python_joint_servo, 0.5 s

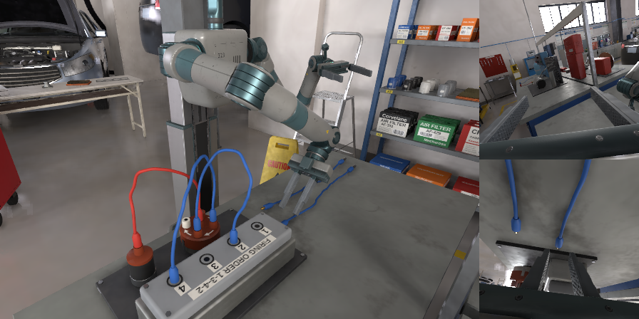R joints 89 19 -122 91 79 -101 -11, 590 -273 60, -6 -70 -71, 100 -8 0, 39. L joints 13 31 20 144 -118 68 -4, 553 271 379, 85 -52 -7, -52 -85 -10, 128. Torso joints 733. Base. Camera 913 -937 573, -55 71 -44, 79 62 1
right.servo_j([1.560, 0.331, -2.133, 1.585, 1.384, -1.771, -0.195])
right.gripper.move(0.039)
left.servo_j([0.222, 0.546, 0.341, 2.518, -2.067, 1.182, -0.072])
left.gripper.move(0.128)
torso.move(0.733)
base.move(0.000, 0.000, 0.000)

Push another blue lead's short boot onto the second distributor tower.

right.servo_j([1.501, 0.365, -2.148, 1.566, 1.323, -1.704, -0.201])
right.gripper.move(0.032)
